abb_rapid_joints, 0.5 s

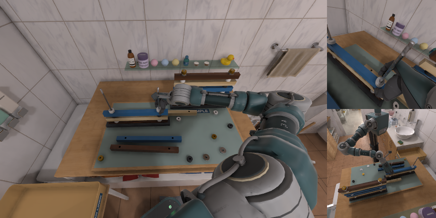R joints 36 75 -51 120 43 -53 74, 503 -257 999, 9 27 -96, 96 -27 1, 37, tips 15 21 125, 23 72 125, 6 72 125, -10 41 60, -22 40 55. Torso joints 798. Base. Head -32 50. Camera 118 -46 1516, 55 -34 -76, -53 -85 0
MoveAbsJ [35.7,74.9,-51.2,120.3,42.6,-53.4,74.3], vmax, fine, tool0;
g_MoveTo 36.6;
Set_thumb [14.7,20.8,124.6];
Set_index [23.5,72.3,125.2];
Set_middle [6.1,72.4,125.3];
Set_ring [-9.6,41.2,59.7];
Set_little [-21.9,39.8,54.5];
Set_torso [798.3];
Set_base [0.0,0.0,0.0];
Set_head [-32.0,49.6];

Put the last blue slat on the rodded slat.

MoveAbsJ [35.6,78.1,-50.7,121.3,45.0,-52.3,73.3], vmax, fine, tool0;
g_MoveTo 37.2;
Set_thumb [14.8,20.3,124.6];
Set_index [23.5,72.8,125.2];
Set_middle [6.1,72.3,125.2];
Set_ring [-9.5,39.2,65.3];
Set_little [-20.9,37.8,57.5];
